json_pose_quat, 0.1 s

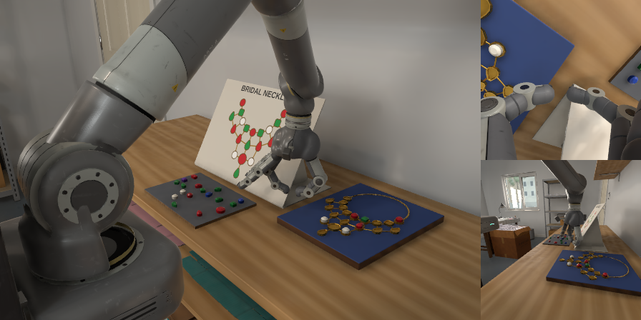R 614 141 860, -3 6 -100, -45 89 6, 15, tips 0 -21 158, 30 122 159, 0 18 160, -30 124 157. Camera -102 -517 1324, 60 71 -36, 76 -65 -3
{"arm": {"position": [0.614, 0.141, 0.860], "rotation": [0.007, 0.230, -0.973, -0.032], "gripper": 0.015, "thumb": [0.000, -0.021, 0.158], "index": [0.030, 0.122, 0.159], "middle": [0.000, 0.018, 0.160], "ring": [-0.030, 0.124, 0.157]}}

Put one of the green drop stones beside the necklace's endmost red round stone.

{"arm": {"position": [0.600, 0.196, 0.856], "rotation": [0.005, 0.139, -0.990, -0.034], "index": [0.030, 0.126, 0.156], "middle": [0.000, 0.017, 0.160], "ring": [-0.030, 0.124, 0.158]}}
